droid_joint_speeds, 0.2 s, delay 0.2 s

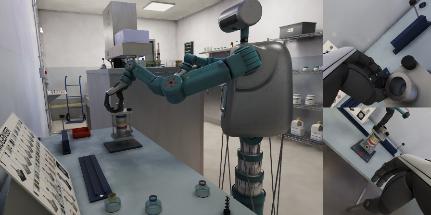R joints 96 55 -84 127 76 -63 31, 422 -130 257, 0 0 -100, 71 71 0, 38, tips 14 20 124, 24 73 125, 7 73 125. L joints 69 18 -42 69 14 -101 67, 644 258 207, 0 -1 -100, -70 -72 0, 21, tips 15 -27 124, 24 -62 125, 6 -64 126. Torso joints 367. Base. Camera 90 1162 393, 32 -93 -18, -95 -32 -3

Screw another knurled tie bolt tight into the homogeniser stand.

[0.01, -0.01, 0.00, 0.01, -0.01, -0.01, 0.03, 0.60, 0.000, 0.000, 0.000, 0.000, 0.000, 0.000, 0.000, 0.000, 0.000, -0.04, 0.35, 0.23, -0.19, 1.43, 0.82, -2.45, 0.99, -0.001, -0.001, 0.001, 0.000, 0.004, 0.000, -0.002, 0.004, 0.000, 0.000, 0.000, 0.000, 0.00]
